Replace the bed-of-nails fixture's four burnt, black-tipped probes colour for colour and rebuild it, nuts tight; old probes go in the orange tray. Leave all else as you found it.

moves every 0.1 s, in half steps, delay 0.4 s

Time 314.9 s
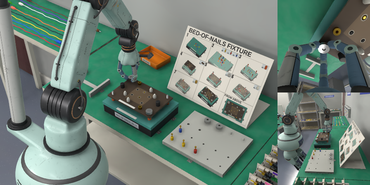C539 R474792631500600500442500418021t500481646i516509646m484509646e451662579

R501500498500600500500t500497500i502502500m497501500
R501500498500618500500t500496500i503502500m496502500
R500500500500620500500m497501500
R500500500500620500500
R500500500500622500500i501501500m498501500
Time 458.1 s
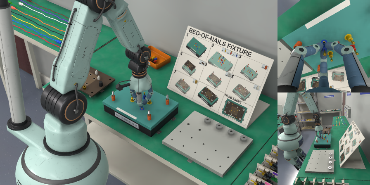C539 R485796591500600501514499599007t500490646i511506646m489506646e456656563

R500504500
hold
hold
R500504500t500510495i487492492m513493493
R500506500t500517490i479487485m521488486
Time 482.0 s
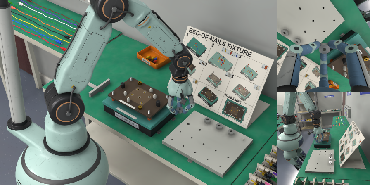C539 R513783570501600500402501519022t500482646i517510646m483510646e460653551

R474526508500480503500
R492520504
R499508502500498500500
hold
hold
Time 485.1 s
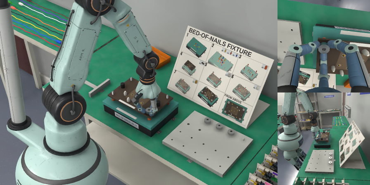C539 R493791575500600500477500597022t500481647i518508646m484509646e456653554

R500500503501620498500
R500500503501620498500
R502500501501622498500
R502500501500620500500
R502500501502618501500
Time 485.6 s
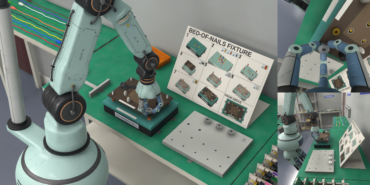C539 R493791575500600500584500554022t500481647i517509646m483509646e456653554

R502500501501622498500
R502500501501620498500
R502500501500618500500
R503500500500620500500i492497497m507494497
R500500500500620500500
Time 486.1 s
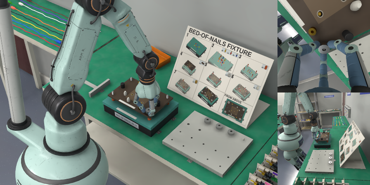C539 R493791576500600500585500447022t500481647i517509646m483509646e456653554

R500500500501622498500
R500500500500622500500
R500500500500620500500
R500500500500610500500
R500500500500572500500
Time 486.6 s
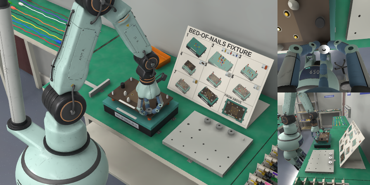C539 R493791576500600500501500400022t500482647i517510646m483509647e456653554

hold
hold
hold
R498498499500496500500t500504498i496498498m504497498
R498494499500484500500t500499500i499500500m501500500
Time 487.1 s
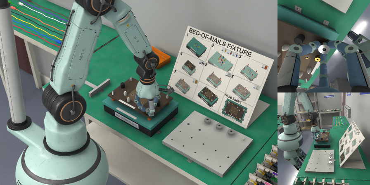C539 R493791576500600500424500435022t500482647i517510646m483509647e456653554

R500496500500444500500t500498500i502501500m498501500
R500496500500402500500t500496500i504502500m497503500
R500498500500384500500m497503500
R500500500500380500500
R500500500500380500500t500498500i501500500
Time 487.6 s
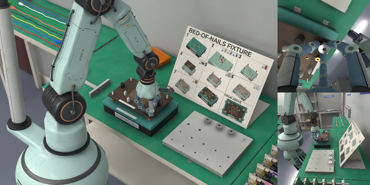C539 R493791576500600500431500427024t500480647i518510647m482509647e456652554

R500500500500380500500
R500500500500378500500
R500500500500380500500
R500500500500380500500
R500500500500380500500
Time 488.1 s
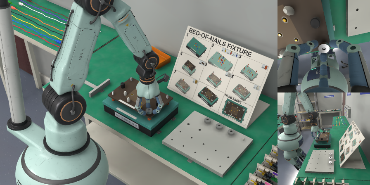C539 R493791576500600500531500405032t500476647i521512646m479511647e455652554

R500500500500380500500
R500500500500378500500
R500500500500380500500
R500500500500380500500
R500500500500380500500
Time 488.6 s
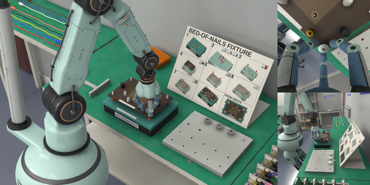C539 R493791576500600500600500498032t500475647i521512646m479512647e455652554

R500500500498380499500
R500500500498380499500
R500500500499378502500
R500500500499380502500
R502500501500380500500
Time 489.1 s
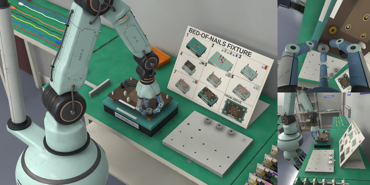C539 R493791576500600500546500589032t500475647i521512646m479512647e455652554

R502500501500378500500
R500500500500380500500
R500500500500380500500
R500500500500380500500
R500500500500380500500
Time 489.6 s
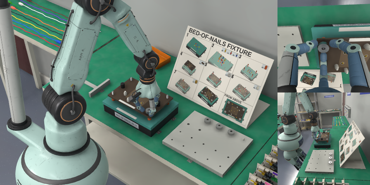C539 R493791576500600500440500580032t500475647i521512646m479512647e455652554

R500500500500388500500
R500500500501428498500
hold
R500500500500496500500
hold
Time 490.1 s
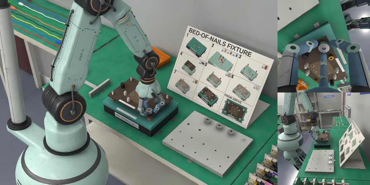C539 R493791576499600500400499492032t500475647i521512646m479512647e455652554

Rt500506500i496498501m506498500
R500500500500502500500i496498501
Rt500506500i495498500m506497500
R500500500500504500500t500506499i499500499m506497499
R500500500500514500500t500503499i494497498m505497498
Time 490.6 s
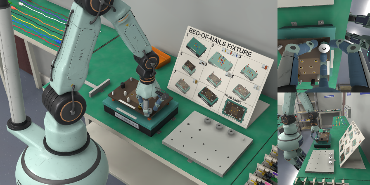C539 R493791576500600500404500471031t500477647i521511647m480511647e455652554

R500500500500554500500t500508496i488493494m511493494
R500500497500596500500t500509495i485492493m513491492
R501500498500616500500t500510495
R500500500500620500500t500511495i485492493m514490492
R500500500500620500500t500513494i484491492m515490491
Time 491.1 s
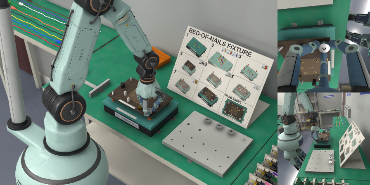C539 R493791576500600500401500490022t500481647i518510647m484510647e455652554

R500500500500620500500i483491491m516489490
R500500500500620500500
R498500499500622500500
R498500499500622500500
R500500500500622500500
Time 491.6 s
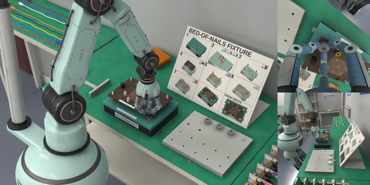C539 R493791576500600500437500577021t500482646i517509647m485510647e456653554

R499500502500620500500
R499500502501622498500
R499500502501622498500
R499498502502620501500
R499500502502620501500
